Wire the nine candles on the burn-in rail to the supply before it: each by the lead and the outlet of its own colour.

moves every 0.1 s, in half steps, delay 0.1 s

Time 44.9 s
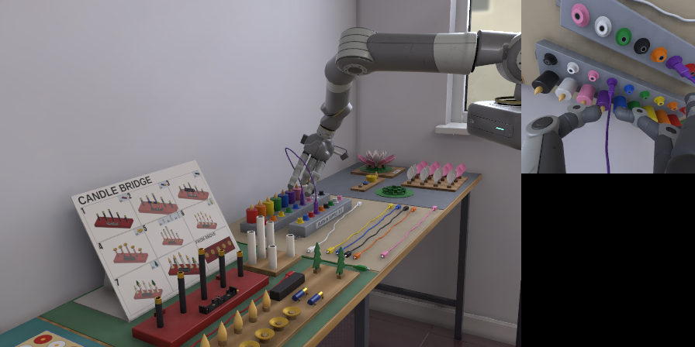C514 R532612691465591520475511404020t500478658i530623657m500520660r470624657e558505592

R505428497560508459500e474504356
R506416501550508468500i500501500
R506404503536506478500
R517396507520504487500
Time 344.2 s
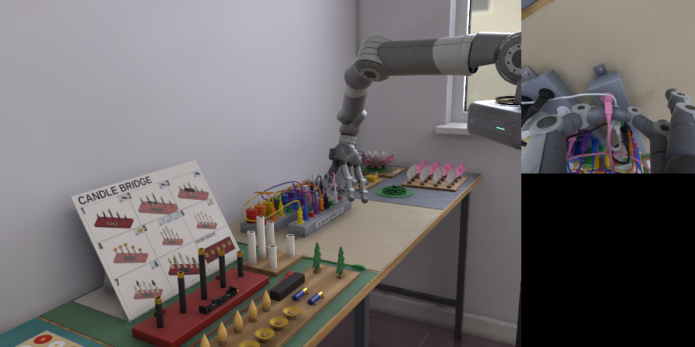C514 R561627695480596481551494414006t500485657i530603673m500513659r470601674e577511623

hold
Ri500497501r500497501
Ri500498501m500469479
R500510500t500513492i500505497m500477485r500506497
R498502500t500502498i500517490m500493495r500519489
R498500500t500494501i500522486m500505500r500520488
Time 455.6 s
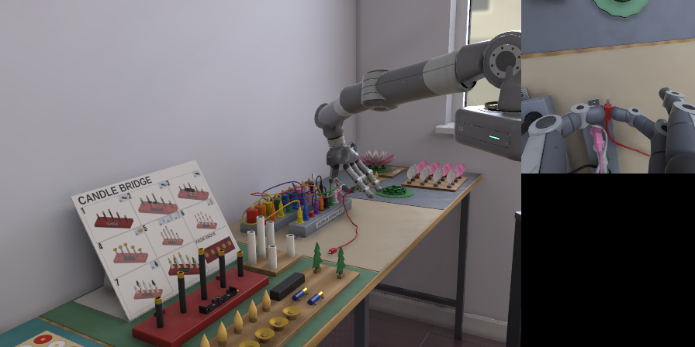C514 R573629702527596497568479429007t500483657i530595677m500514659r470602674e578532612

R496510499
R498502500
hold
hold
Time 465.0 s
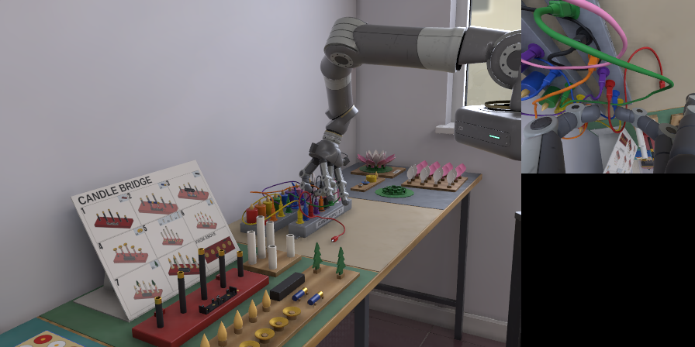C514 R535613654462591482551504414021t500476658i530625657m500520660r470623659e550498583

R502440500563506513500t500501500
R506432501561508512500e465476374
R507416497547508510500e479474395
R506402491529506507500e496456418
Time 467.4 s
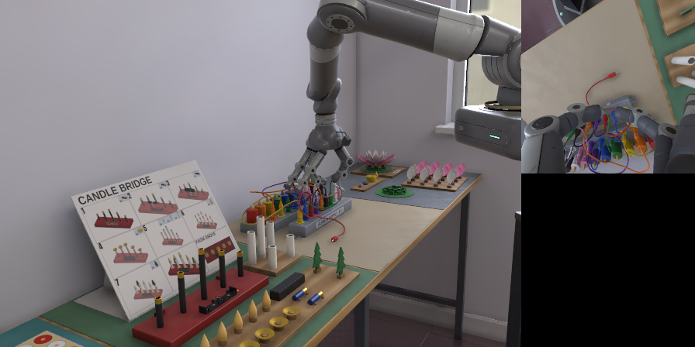C514 R544601624505600502408505461020t500477658i530625657m500520660r470623659e541480538

R507552483499542508500
R506532489499524504500
R503514496500512502500
hold
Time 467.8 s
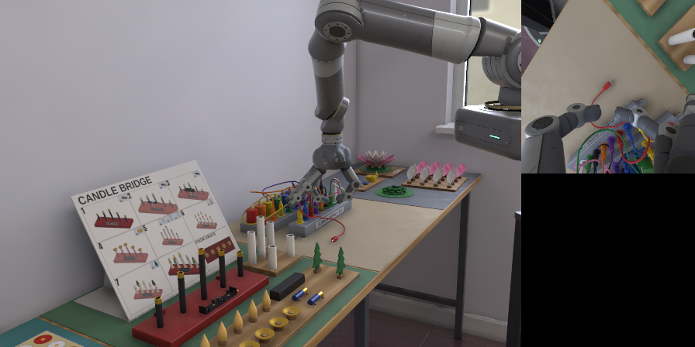C514 R546613620500600500400500493020t500477658i530625657m500520660r470623659e540484542

hold
hold
R499516496500502500500
R499534492500504500500
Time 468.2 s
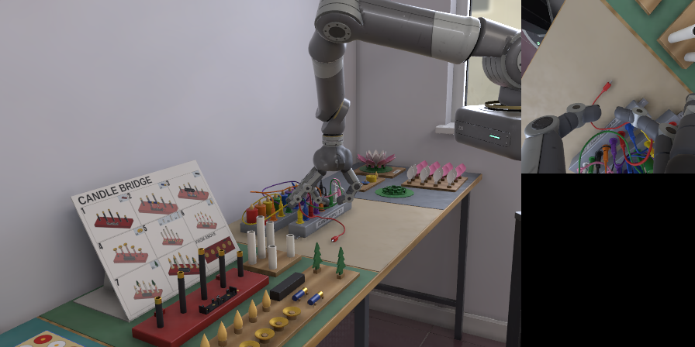C514 R546613620500600500400500495020t500477658i530625657m500520660r470623659e540484542

R500556490500506500500
R502570488500508500500e489550506
R501568492502508500500
R499558494
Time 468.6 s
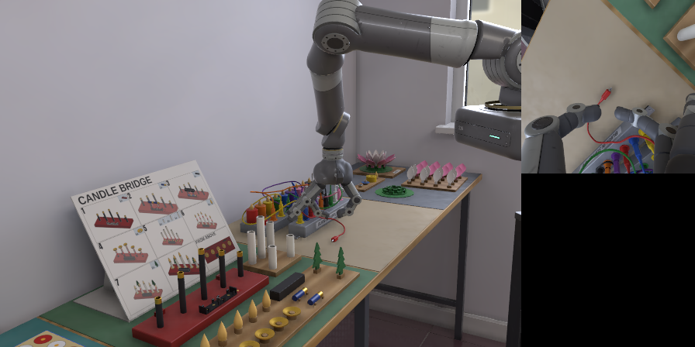C514 R546625618500600500400500500020t500477658i530625657m500520660r470623659e538492544

R500544498
R502530498500500500500
R500512500
hold
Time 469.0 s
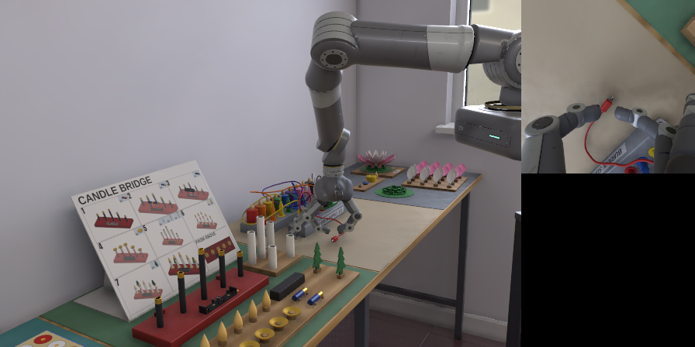C514 R546635618500600500400500501020t500477658i530625657m500520660r470623659e537499545

hold
R500500500
hold
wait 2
R500500500510502500500
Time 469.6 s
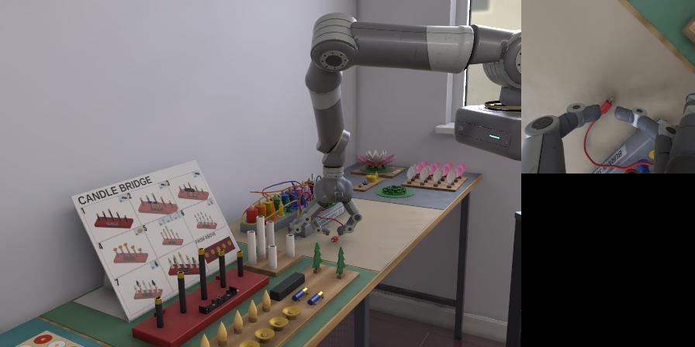C514 R546636617500600500400500501020t500477658i530625657m500520660r470623659e537499545

R500500500522502500500
R500500498531502499500
R502498498537504498500e498524406
R504498501531504499500
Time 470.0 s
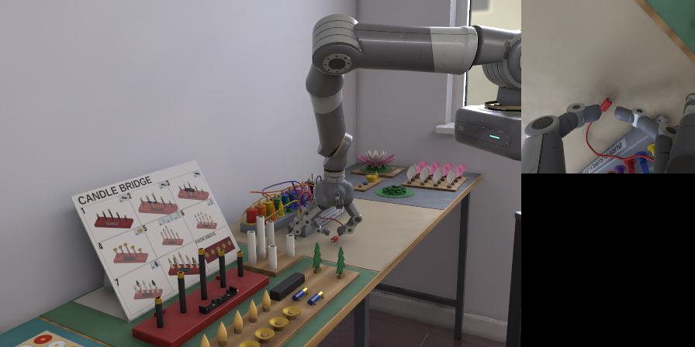C514 R546636618501598518400500504020t500477658i530625657m500520660r470623659e537501536

R502500500520502499500
R500500502512500500500
R502500502504500499500
hold
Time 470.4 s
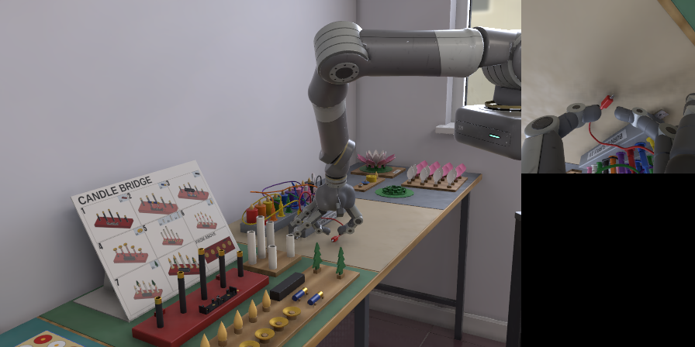C514 R546636618501595531400500505020t500477658i530625657m500520660r470623659e537505523

hold
hold
R498514498t500505500m500495500r500502498
R498526500500502500500e498522498
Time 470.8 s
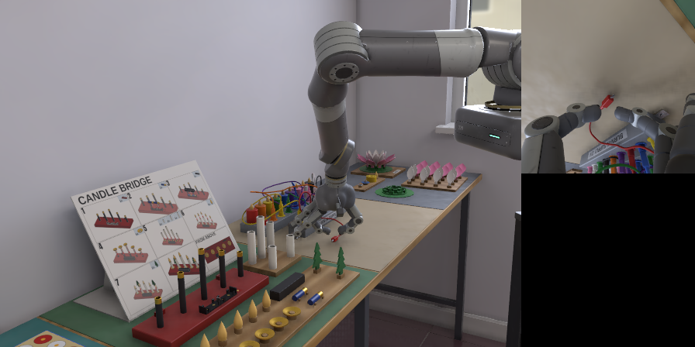C514 R546636619502595531400500505020t500477658i530625657m500520660r470623659e537505523

R500522502m500495500
R498510500t500504500m500495500
R498506498t500498500m500499499
Rt500500499i500498501m500496498r500502498
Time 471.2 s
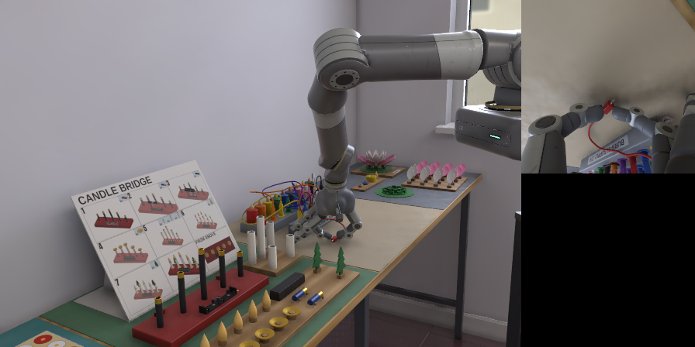C514 R547639619502595531400500506012t500481658i530625657m500516661r470622659e537508524

Rt500501498i500495504m500494496r500499501
R498502500i500493506m500495497r500497503
R500490500497500508500t500502500i500493506r500496503
R500474500496500513500t500502500i500492506m500497499r500496503
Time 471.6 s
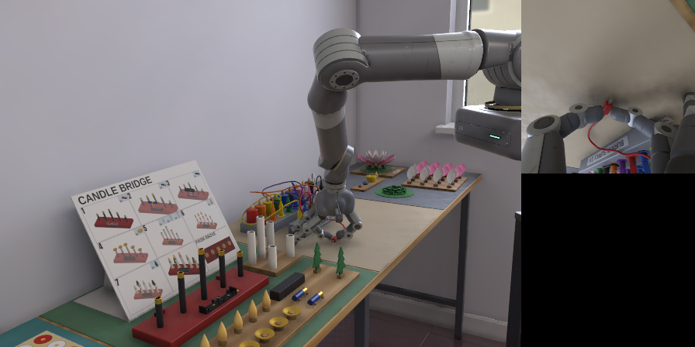C514 R546639618501595531400499506009t500481656i530620661m500513659r470620662e537508524

R502464502495498515500t500502500i500492506m500497499r500496503
R502464500491496517500t500503499i500492505m500497499r500493505
R502474500486492512500t500502501i500511492m500500502r500508493e500474535
R502488502489492504500t500504501m500498502e500488524
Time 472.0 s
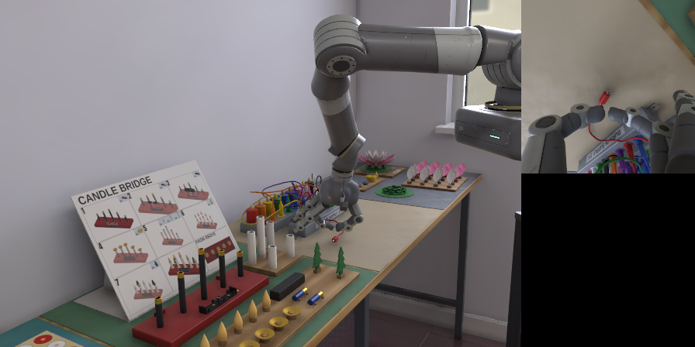C514 R546632618489596525401488504003t500484656i530611668m500510657r470614666e537501528

R500498500496496501500
R498500500t500504501m500496501
Rt500504501
Rt500499500m500504500
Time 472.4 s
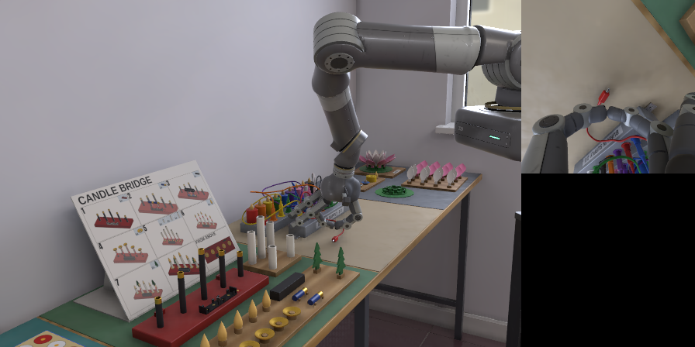C514 R546631618487597522401487502000t500487658i530623658m500508660r470624657e537500531

R500502500494500497500t500490500m500513500
R500506500489498494500t500488500m500514500
R500510500483498493500t500490500m500511500
R500512500479498492500
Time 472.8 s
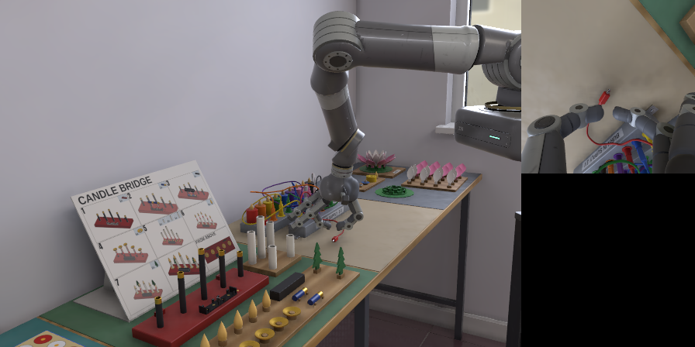C514 R546632618490598516401490502017t500479658i530623658m500519660r470624657e537499534

R500512502479500490500
R502514502481500491500
R502516500487500496500t500499500
R502516500494500499500
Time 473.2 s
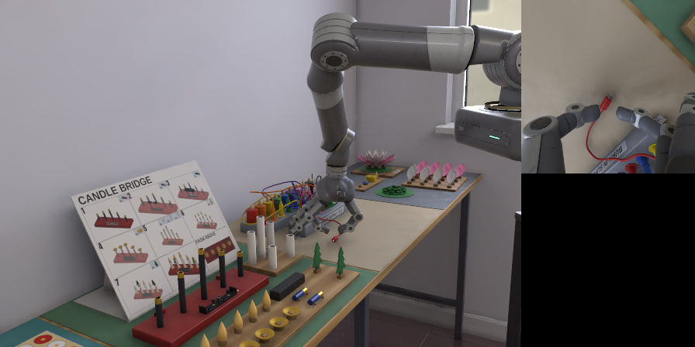C514 R546636618496600501400496502023t500476658i530623658m500523660r470624657e537499544

R500518500
R498520500
R500520500
R502518500e498522500
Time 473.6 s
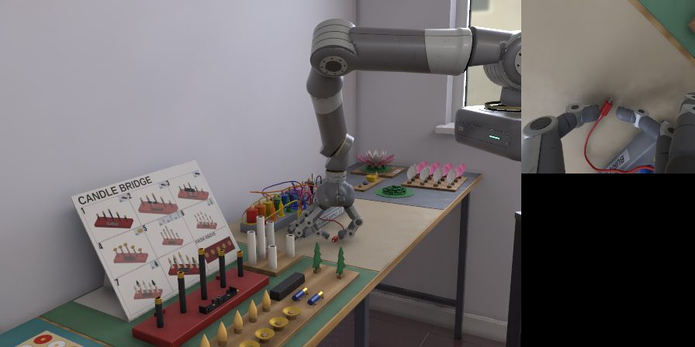C514 R546640618497600500400497502024t500476658i530623658m500523660r470624657e537502547

R500512500e498516498
hold
hold
Rt500501501m500498500
Rt500505501m500495500
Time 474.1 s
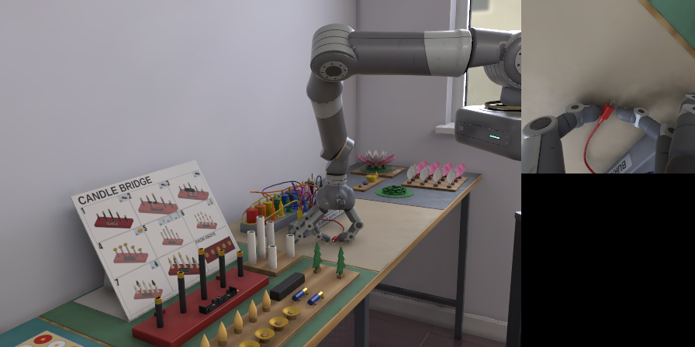C514 R547642618497600500400497502024t500476657i530623658m500523660r470624657e537505547

hold
Rm500495500
Rt500504500m500495500
Rm500495500
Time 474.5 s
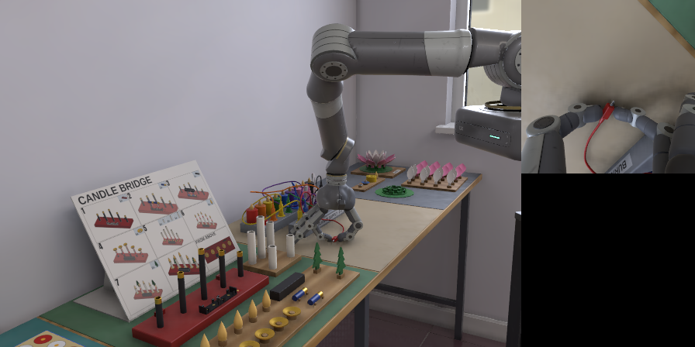C514 R547641618497600500400497503015t500479658i530623658m500518660r470624657e537505547

Rt500500499m500495500
Rt500500499i500501499m500498498r500499501
Rt500502498i500498502m500496497r500495505
Rt500504498i500493505m500495496r500493506
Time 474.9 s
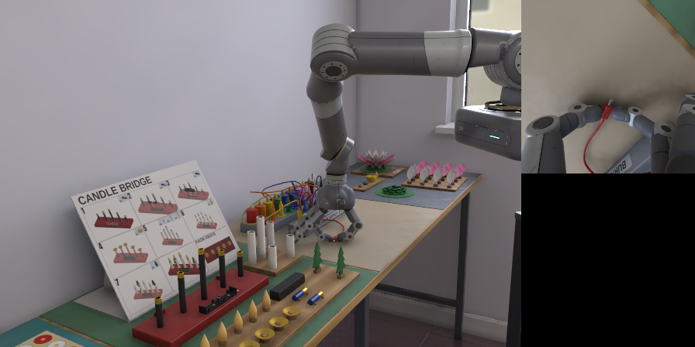C514 R547642618497600500400497502012t500479657i530623658m500514660r470624657e537505547

R498502498i500491508r500493506
Rt500505499i500491507m500495498r500492506
Ri500494504r500492506
R502502500i500494504r500492506
